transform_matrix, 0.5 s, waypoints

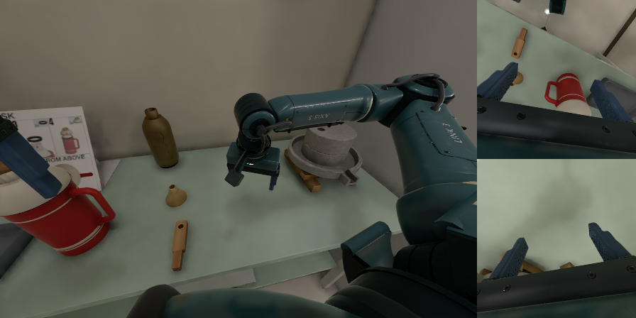R 368 -195 944, 16 -13 -98, 63 78 0, 92. L 309 170 1125, 0 0 -100, 0 100 0, 110. Base. Head -24 38. Camera 108 -36 1258, 72 -32 -62, -41 -91 0
right matrix: -0.761 0.628 0.163 0.368 0.614 0.778 -0.133 -0.195 -0.210 -0.002 -0.978 0.944; gripper: 0.092
left matrix: -1.000 -0.001 0.000 0.309 -0.001 1.000 0.000 0.170 0.000 0.000 -1.000 1.125; gripper: 0.110
base: 0.000 0.000 0.000
head: -0.424 0.663

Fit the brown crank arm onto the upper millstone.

right matrix: -0.901 0.324 0.287 0.351 0.310 0.946 -0.097 -0.008 -0.302 0.002 -0.953 0.873
left matrix: -1.000 -0.001 0.000 0.309 -0.001 1.000 -0.001 0.170 0.000 -0.001 -1.000 1.125
